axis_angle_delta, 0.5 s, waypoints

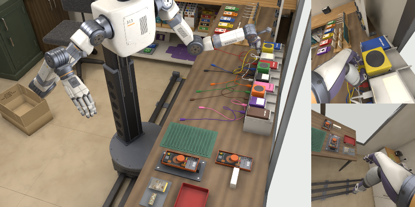R 358 -479 372, 0 0 -100, 100 0 0, 96, tips 15 -12 123, 21 106 124, 4 106 125, -13 107 122, -28 104 102. L 425 704 94, 34 13 -93, 56 -82 9, 0, tips 15 -36 105, 18 -58 109, 7 -45 63, -10 -43 56, -22 -42 51. Base. Camera 1319 -883 1237, -58 47 -66, 67 74 -6

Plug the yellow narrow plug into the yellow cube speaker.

right position: 0.1 0.0 0.0; rotation: -0.59 0.79 0.16 0.1
left position: 0.8 0.2 0.0; rotation: -0.88 -0.41 -0.23 1.3; gripper: 0.0; thumb: 0.6 -2.1 -1.3; index: 0.6 2.3 -1.8; middle: 0.0 0.0 0.0; ring: 0.0 0.0 0.0; little: 0.0 0.0 0.1
base: 0.0 0.0 0.0
